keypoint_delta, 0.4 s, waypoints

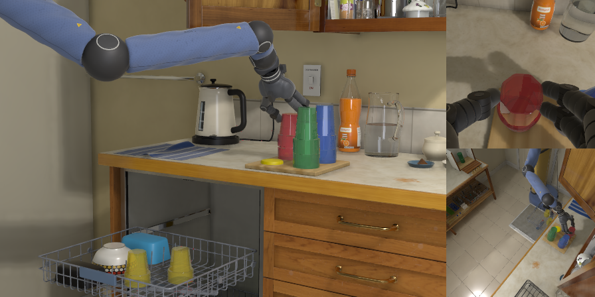R 207 207 2164, 35 73 58, 85 0 -52, 51, tips 0 -37 176, 15 35 178, -15 37 178. Base. Camera 694, 0 14 99, 100 -1 0

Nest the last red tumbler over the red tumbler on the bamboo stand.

R499508500514499492488499508t500510498i500494499m500491498 B500500500
